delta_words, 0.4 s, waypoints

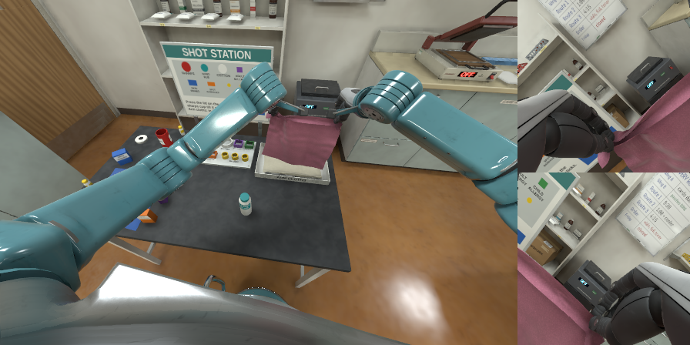R 242 311 459, 4 95 31, 14 -31 94, 0, tips 18 44 122, 21 56 123, 4 45 124. L 46 311 485, 4 95 30, -13 31 -94, 0, tips 15 -54 122, 21 -63 125, 4 -60 123. Base. Camera 607, 0 78 63, 100 0 0

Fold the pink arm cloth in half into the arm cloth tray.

R right 0 tipaway 0t502526486i499485493m500491494 L right 0t505472484i498522491m501505498 B500500500
